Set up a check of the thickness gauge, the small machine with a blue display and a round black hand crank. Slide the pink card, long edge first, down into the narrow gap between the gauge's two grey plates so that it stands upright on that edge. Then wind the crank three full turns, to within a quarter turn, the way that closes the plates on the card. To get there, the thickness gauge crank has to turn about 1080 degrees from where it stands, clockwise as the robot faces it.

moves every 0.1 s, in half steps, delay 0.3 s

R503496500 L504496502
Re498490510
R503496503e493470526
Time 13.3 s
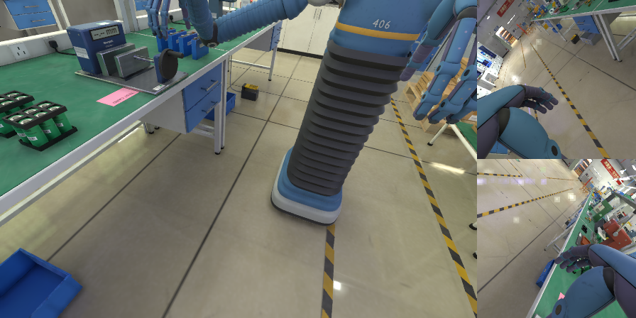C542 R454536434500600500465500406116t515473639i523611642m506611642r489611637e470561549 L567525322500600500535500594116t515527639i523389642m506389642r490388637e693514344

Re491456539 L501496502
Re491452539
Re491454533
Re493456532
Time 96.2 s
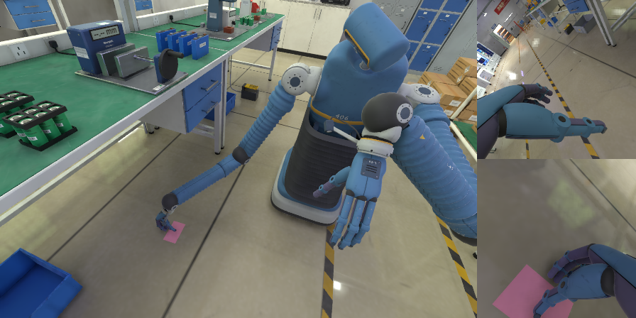C542 R421785410531594484409534526046t515511644i523571642m506572642r490573637e520706492 L567600322500600500535500594096t582469632i526358628m505359639r488372634e675617329

Lt490493497m500495495
R502498499 Lt492495498
R503506500 Lt494496498
R509508498
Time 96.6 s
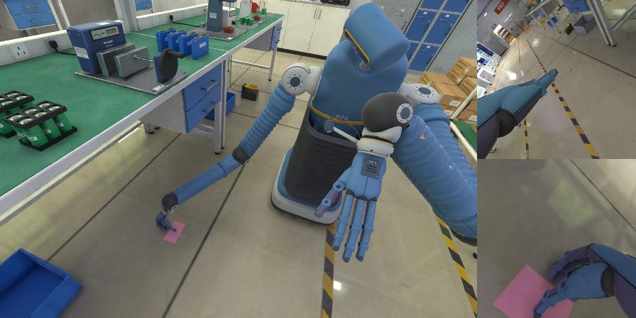C542 R421785410531594484409534526046t515511644i523571642m506572642r490573637e520706492 L567600322500600500535500594035t570384586i527340611m504330620r482339614e675617329

R517502496
R526498494
R529498494
R530498493
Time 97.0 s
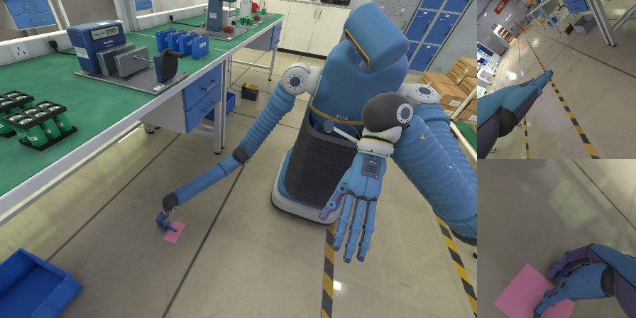C542 R422787409531594484409534526046t515511644i523572642m506572642r490573637e520706492 L567600322500600500535500594031t562380584i527339611m504328617r482338612e675617329

R529498491
R528498493
R528500493i500501500
R528500493
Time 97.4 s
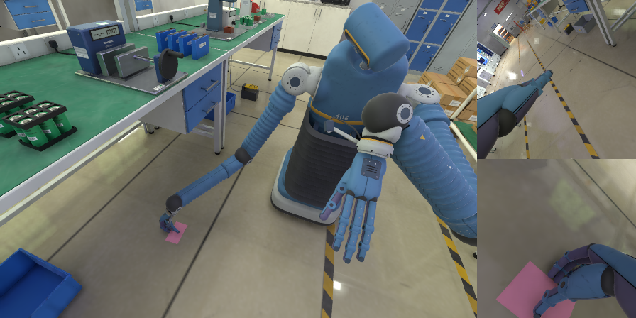C542 R427787408530594484409534526046t515511644i523572642m506572642r490573637e524708493 L567600322500600500535500594031t562379583i527339611m504328617r482338612e675617329

R530500493
R530500493m500500501
R530500493
R529500494i500499501
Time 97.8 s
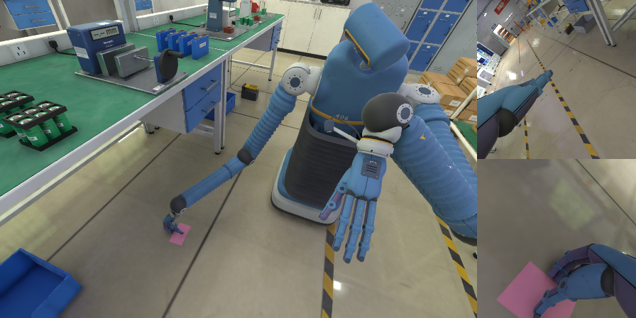C542 R433787406530594484409533526046t515511644i523572642m506572642r490573637e528710493 L567600322500600500535500594031t562379583i527339611m504328617r482338612e675617329

R529500494m499500501
R522500495
R513500497
hold
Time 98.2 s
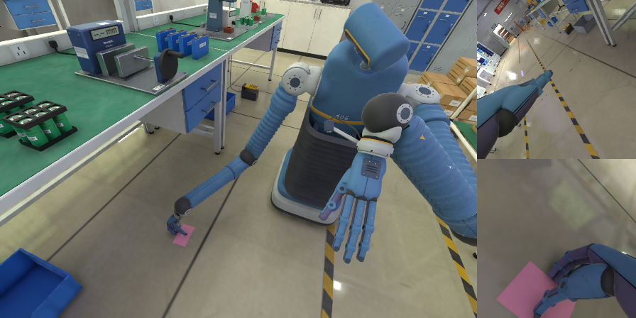C542 R438787405530594484409533526046t515511644i523573642m506572642r490573637e532711494 L567600322500600500535500594031t562379583i527339611m504328617r482338612e675617329

Ri500499500
Rm500499500
R513500497m501499500
R528500493i500499499
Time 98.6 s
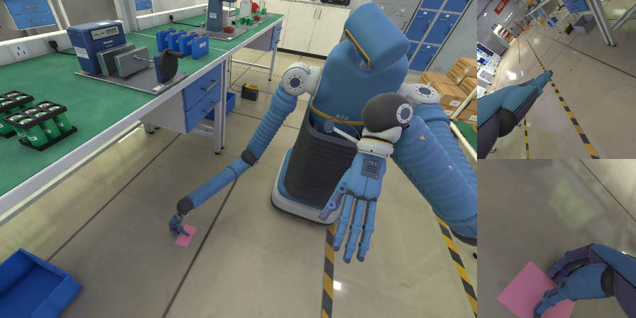C542 R441786404530594484409533526046t515511644i523572643m505572643r490573637e533712494 L567600322500600500535500594031t562379583i527339611m504328617r482338612e675617329

R541500490i500500499
R547500487
R548500486i500501500
R548500489m500501500
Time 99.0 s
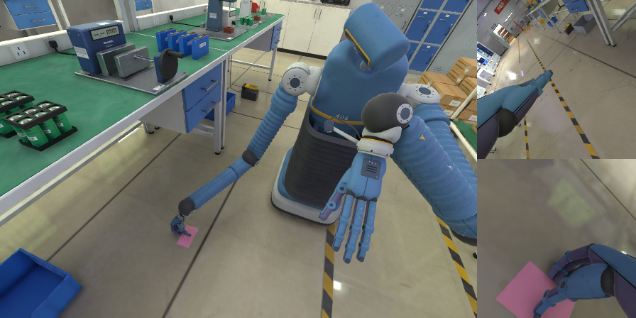C542 R444787403530594484409533526045t515511644i523571642m506571642r490573637e535712494 L567600322500600500535500594031t562379583i527339611m504328617r482338612e675617329

R548500489e515506511
R547500487e498500523
R547500487e496500524
R548500489e510502512 L501496502
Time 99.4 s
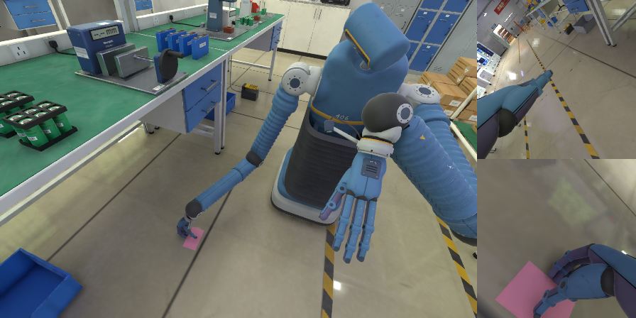C542 R453787401530594484409533526046t515511644i523572642m506572642r490573637e541714495 L567600322500600500535500594031t562379583i527339611m504328617r482338612e675617329

R548500489m499500501
R548500486e517504504
R547500487i500500501e499500514
R542500491e493498516
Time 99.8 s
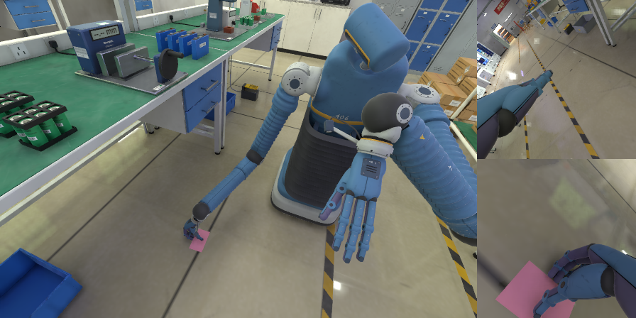C542 R463787398530594485409533526046t515511644i523572642m506572642r490573637e542715499 L567600323500600500535500594031t562379583i527339611m504328617r482338612e675617329

R530500493e499498508
Rm500499501
R507500499
Ri500500499
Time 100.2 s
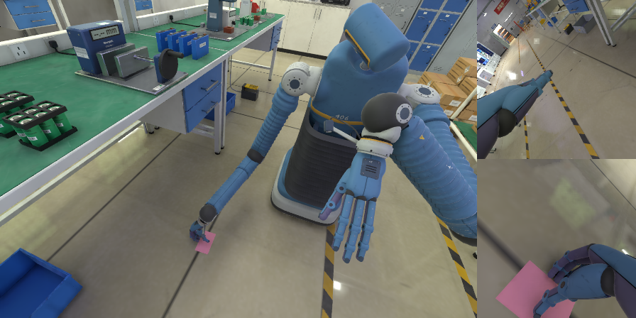C542 R471787396530594485409533526046t515511644i523572643m506573642r490573637e543715502 L567600323500600500535500594031t562379583i527339611m504328617r482338612e675617329

Rm501500500
hold
L501506504500502500500e512502498
L499526514500508500500e529498497
Rm500500501 L496554524500514503500e546500496
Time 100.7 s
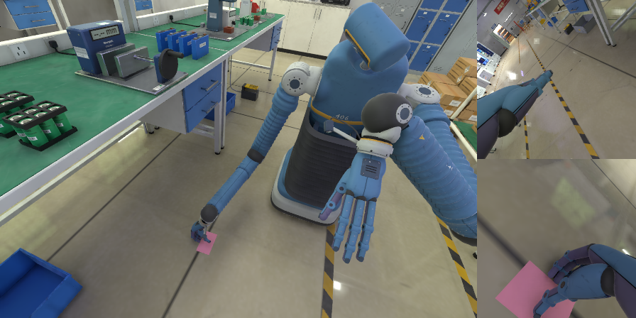C542 R472787395530594484409533526046t515511644i523572642m506572642r490573637e544715503 L567600323500600500535500594031t562379583i527339611m504328617r482338612e675617329

Ri500500501 L494576536500520503500e545524501
L495592541500522503500e536554509
L492596543500524503500e528568515
L492596543500524503500e528570518
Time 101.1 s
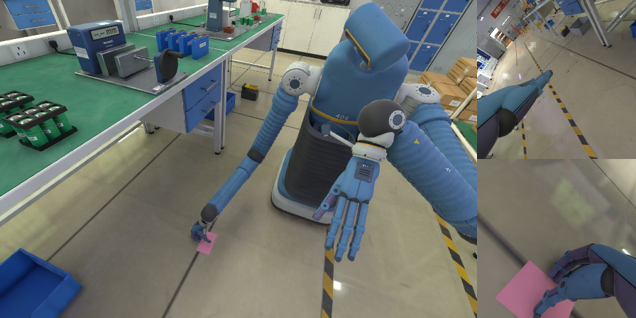C542 R472787395530594484409533526046t515511644i523572642m506572642r490573637e544715503 L566606325500600499540501592031t562379583i527339611m504328617r482338612e680616328

L492596543500524503500e528568521
Rm500501501 L492598543500524503500e529566523
L492598543500524503500e529564525
Ri500501500 L492598543500524503500e527562527
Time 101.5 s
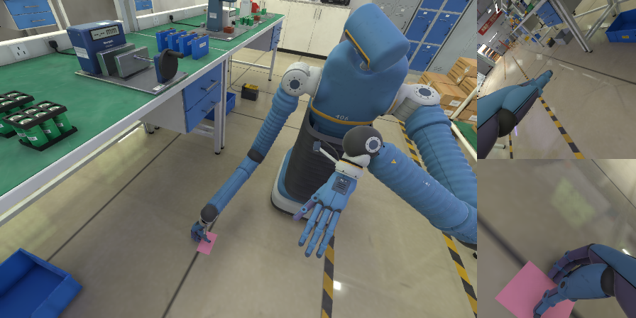C542 R472787395530594484409533526045t515511644i523571642m506571642r490573637e544715503 L564627334499600499555502584031t562379583i527339611m504328617r482338612e687627330

L492598543500524503500e527560527
Rm500502501 L493598542500524503500e526558528
L493596542500522503500e526556528
L492596543500524503500e524552529
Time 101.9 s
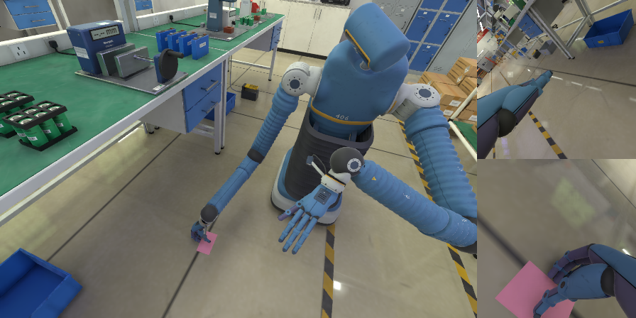C542 R472786395530594484409533526046t515511644i523572642m506571642r490573637e544715503 L562648343497600498569503572031t562379583i527339611m504328617r482338612e692640335

L492596543500524503500e522550529
L492596543500524503500e520548530
Ri501501500m499502500 L492598543500524503500e520548530
L492598543500524503500e517544530
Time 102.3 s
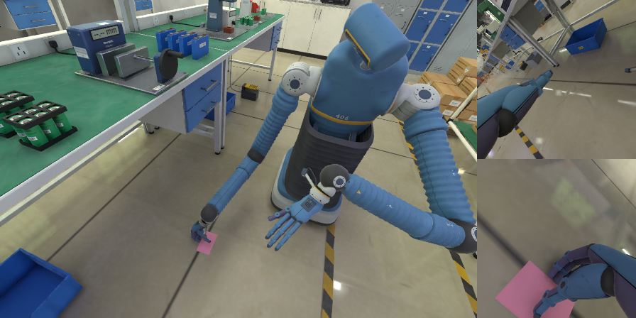C542 R472787395530594484409533526046t515511644i523572642m506572642r490573637e544715503 L560669352496600499580504559031t562379583i527339611m504328617r482338612e697651340

L493598542500522503500e516542528
L491596542500522503500e512538527
Rm500502501 L492598543500524503500e509536526
L491596542500524503500e506534526
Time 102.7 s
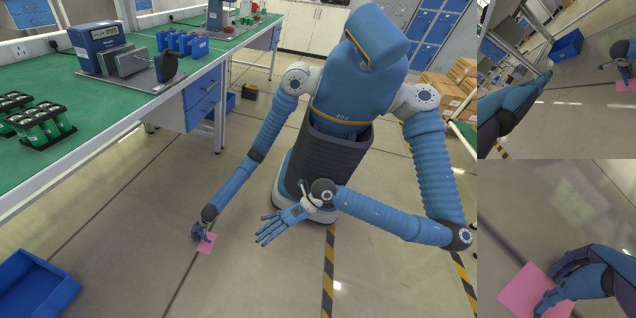C542 R472787395530594484409533526046t515511644i523572642m506572642r490573637e544715503 L558691361494600499590506544031t562379583i527339611m504328617r482338612e701660346

L491596542500524503500e501534526
Ri500501501 L488596541500522503500e495532525
L485598538500520503500e488530523
L480596535500520503500e480528522
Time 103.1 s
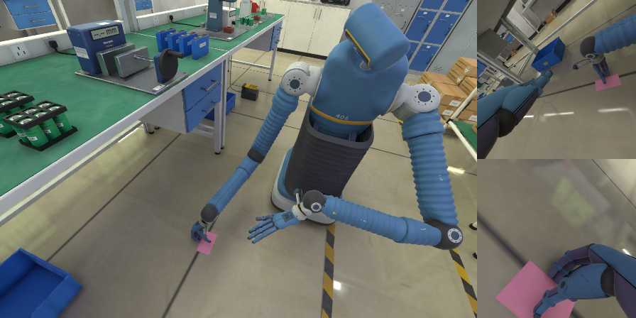C542 R472787395530594484409533526046t515511644i523572642m506572642r490573637e544715503 L555712370493600500596507528031t562379583i527339611m504328617r482338612e702667351

L476594533500518503500e472528523
L473586530500514503500e468526521
Rm501502502 L474578525500512503500
L473572520498510501500
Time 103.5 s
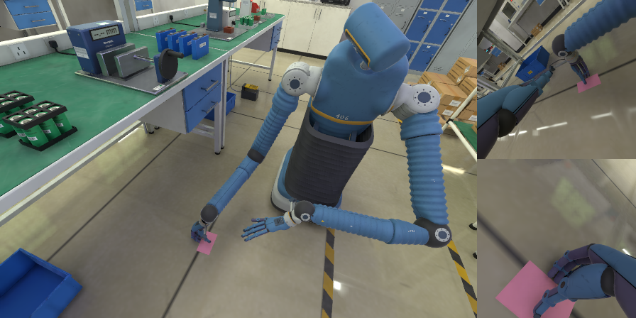C542 R472787395530594484409533526046t515511644i523572642m506572642r490573637e544715503 L552733378492600500599508512031t562379583i527339611m504328617r482338612e700673356

Ri499501501 L471570519498510501500
Ri499501500 L466568518500508503500
Rm500502501 L464568517500508503500
L463566515498506501500e447516518
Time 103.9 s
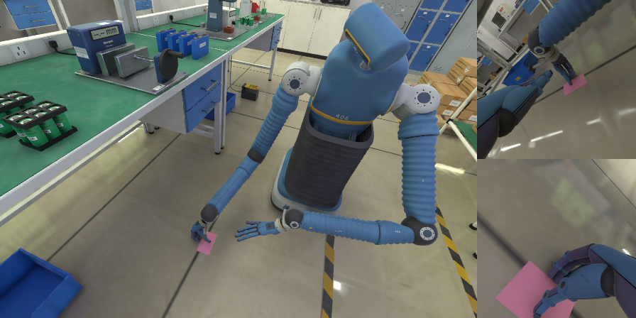C542 R472786395530594484409533526046t515511644i523572642m506572642r490573637e544715503 L546751383491600501600509503031t562379583i527339611m504328617r482338612e693678360

Rm500503501 L462564514498504501500
L462566514500504500500
L462566514500506500500
L461564512500506503500
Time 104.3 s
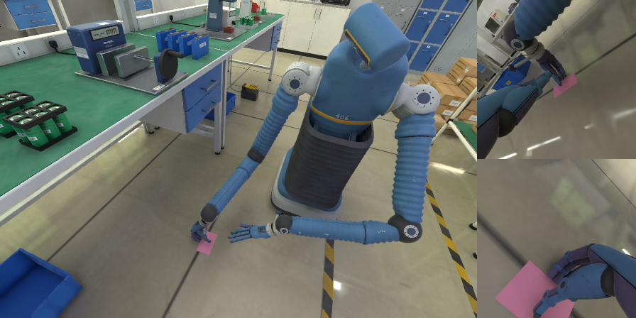C542 R472787395530594484409533526046t515511644i522572642m506571642r490573637e544715503 L538766387490600501599510497031t562379583i527339611m504328617r482338612e683682364

L461564512500504503500
Ri501501500 L465558511498504501500
Rm500503501 L472542510498504501500
L484524506
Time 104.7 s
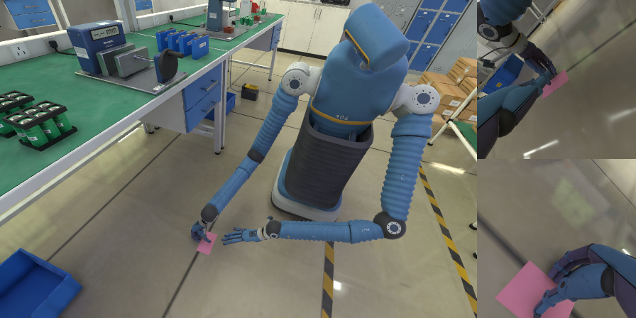C542 R472787395530594484409533526046t515511644i522572642m506572642r490573637e544715503 L530781390490600502599510493031t562379583i527339611m504328617r482338612e671685369

L494508502
hold
hold
hold
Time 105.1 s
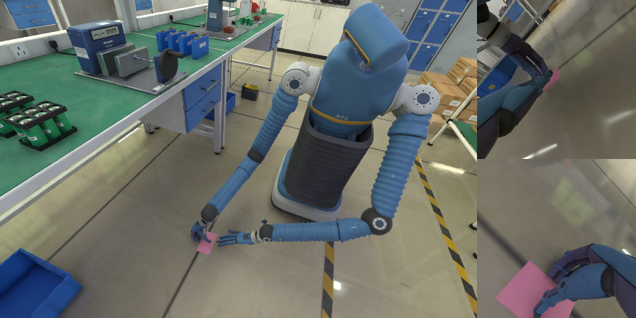C542 R472787395530594484409533526046t515511644i523572642m506572642r490573637e544715503 L524791391490599501599510490031t562379583i527339611m504328617r482338612e661686374

hold
L500494503
hold
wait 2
Ri500501501 L497504500e483492498
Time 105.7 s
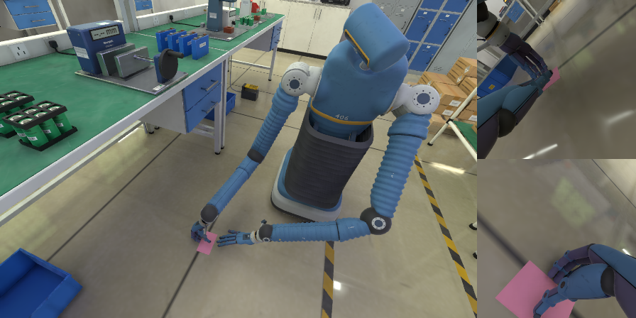C542 R472787395530594484409533526046t515511644i523572642m506572642r490573637e544715503 L524791392490599501599511490031t562379583i527339611m504328617r482338612e661687374

L493514501e476494502
L490516501e474498509
Rm500503501 L493520501e476502512
L489514499e475500510
L490514501e476500512
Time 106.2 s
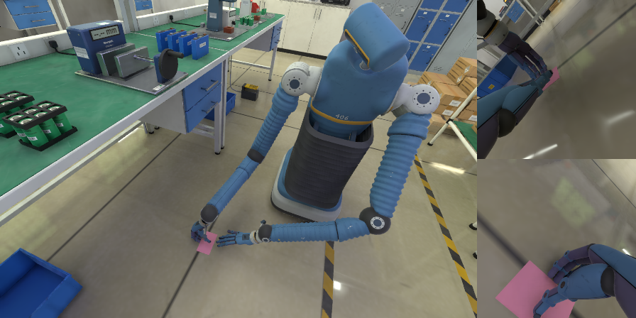C542 R472786395530594484409533526046t515511644i523572642m506572642r490573637e544715503 L523793392489599501599511491031t562379583i527339611m504328617r482338612e659686374

L496508501
hold
hold
hold
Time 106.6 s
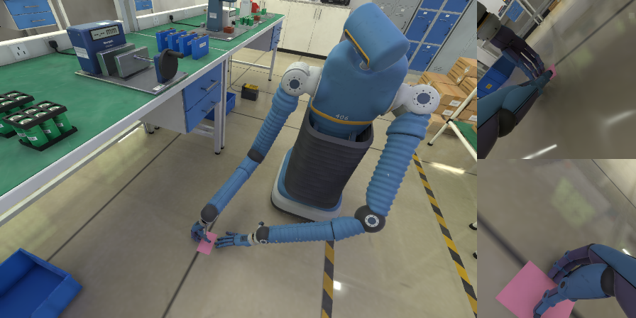C542 R472786395530594484409533526046t515511644i523572642m506572642r490573637e544715503 L521797392490599501599510491031t562379583i527339611m504328617r482338612e655686376

L500500500
L498504501
Ri500502500 L497504503
L498504501
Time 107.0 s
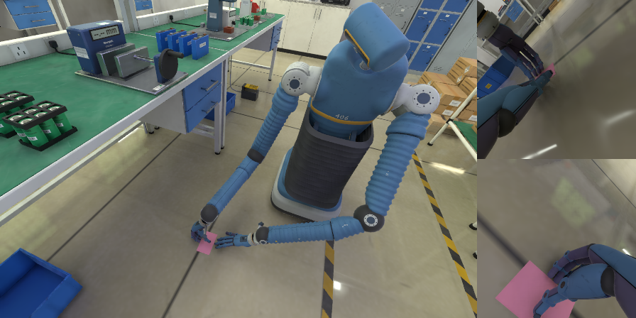C542 R472786395530594484409533526046t515511644i523572642m506572642r490573637e544715503 L521798392490599501599511491031t562379583i527339611m504328617r482338612e654686377

hold
L500500503
Ri500501500m501503501 Lm500501502
hold
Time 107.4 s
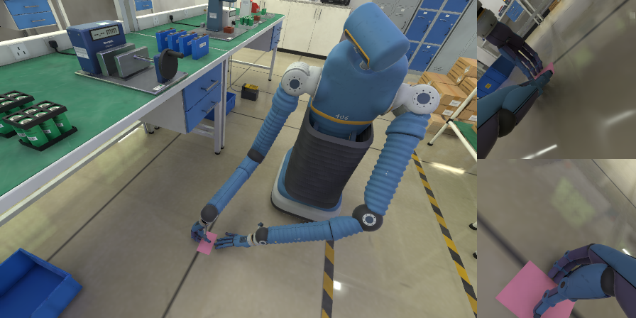C542 R472787395530594484409533526046t515511644i523572642m506572642r490573637e544715503 L520799392489599501599511491032t562379583i527339611m504327616r482338612e653686378

hold
L500500500
L500502500m500502502
hold
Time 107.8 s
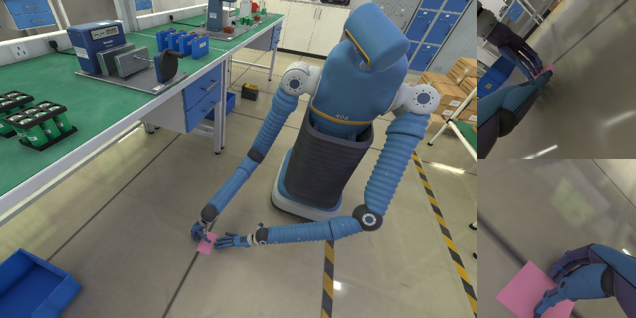C542 R472787395530594484409533526046t515511644i523572642m506572642r490573637e544715503 L520799392489599501599512491032t562379583i527339611m504326616r482338612e654687378

Lm500503503
hold
Ri500501501 Lm500503504
Rm500504502 Lm500504504
R504500499
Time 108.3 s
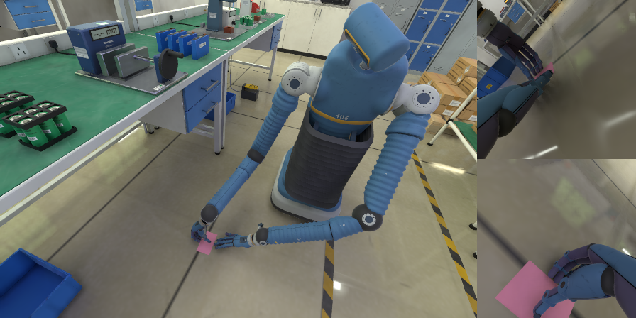C542 R472787395530594484409533526046t515511644i523572642m506572642r490573637e544715503 L520800392488599501599512491032t562379583i527339611m504326616r482338612e654687378

R506500498 L501500502m500504504
R510502497m500503501 Lm500504505
R513502497
R513502497m500501501
R512504498i500499500m500499501 Lm500505506
R509504498
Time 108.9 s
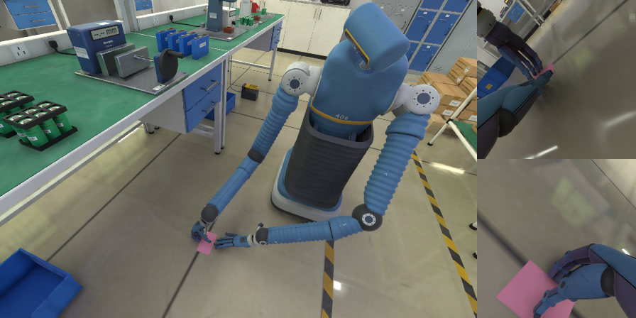C542 R473786395530594485409533526048t515511644i523573643m506574642r490573637e544715502 L520800392488599501599512491032t562379583i527339611m504327616r482338612e653687378

Rm500498501
Ri500500499m500497501 Lm500505506
Lm500506506
Rm500496502
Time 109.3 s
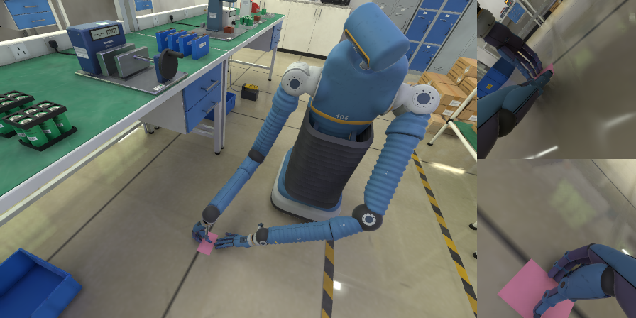C542 R474786395530594485409533526048t515511644i523572643m506575642r490573637e545715502 L520800392488599501599512491032t562379583i527339611m504327617r482338612e654687378

Rm500497501
R506500501m500497501
R507498499m500497501 Lm501505506
R506496501
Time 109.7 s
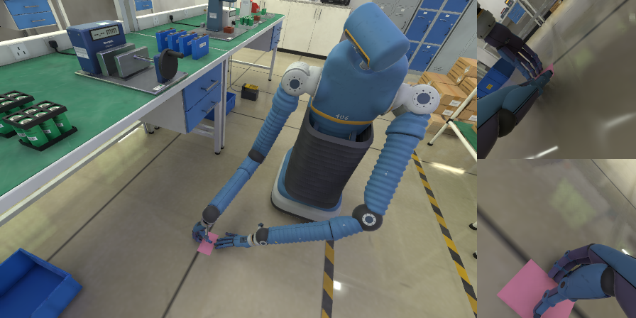C542 R474786395530594485409533526047t515511644i523572642m506574642r490573637e545715502 L520800392487599501599513491031t562379583i527339611m504327617r482338612e654687378

R504494499m499495500
R504492499
R504490499m500494498 Lm500506506
R503488500
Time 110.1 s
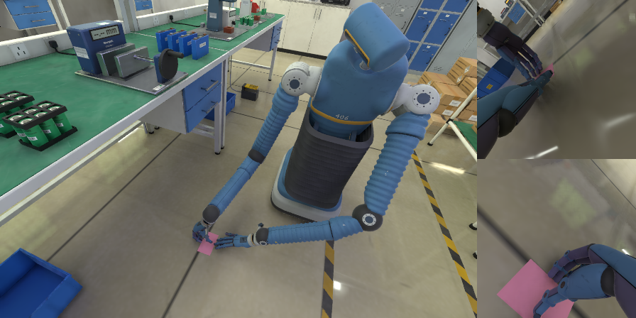C542 R475786395530594485409533525047t515511644i523572642m506575644r490573637e545715503 L520800392487599501599513491031t562379583i527339611m504327617r482338612e654687378

R503488500m500493497 Lm500506506
Rm500493497
hold
Rm500493498
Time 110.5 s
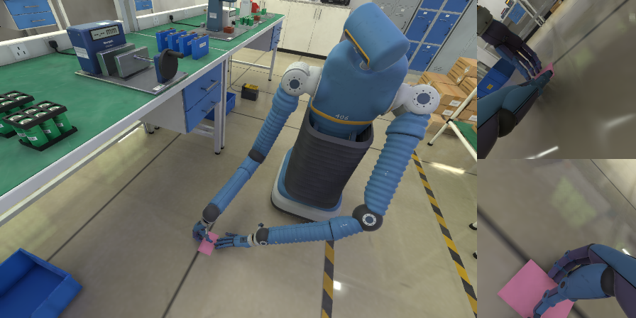C542 R475784395530594484409533526047t515511644i523572642m506574643r490573637e545715503 L520800392487599501599513491031t562379583i527339611m504328618r482338612e654687378

R504496499
Rm500493498
R504496499
R506494501
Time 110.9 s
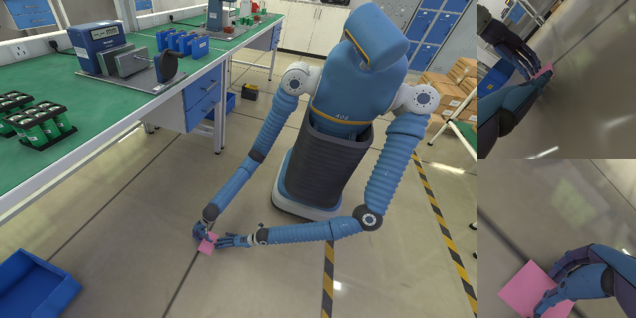C542 R475784395530594484409533526046t515511644i523572642m506573642r490573637e545715503 L520800392487599501599513491031t562379583i527339611m504328618r482338612e654687378

R507490499
R507488499 Lm501505506
R509488498
R510486499
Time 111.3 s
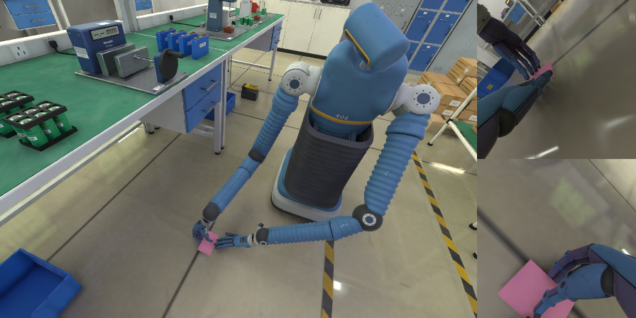C542 R475783395530594484409533526046t515511644i523572642m506572642r490573637e545715503 L520800392487599501599513491031t562380583i527339611m504328618r482338612e654687378

R512484498 Lm500505506
R512484498
R512486498m499493499
R512488498 Lm500504504
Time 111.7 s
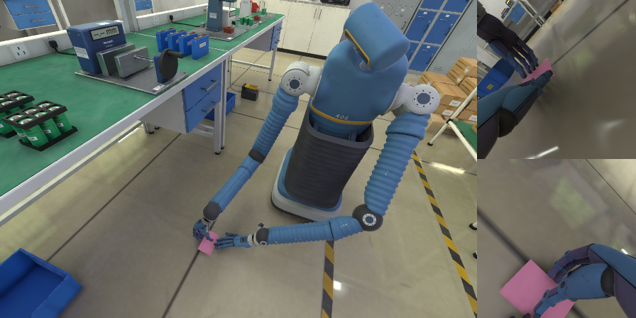C542 R476780395530594484409533526046t515511644i523572642m506572642r490573637e545715503 L520800392487599501599513491031t562380583i527339611m504328618r482338612e654687378

R513488497 Lm500503504
R513490497
Rm500494500 Lm501503504
R507500499 Lm501508508
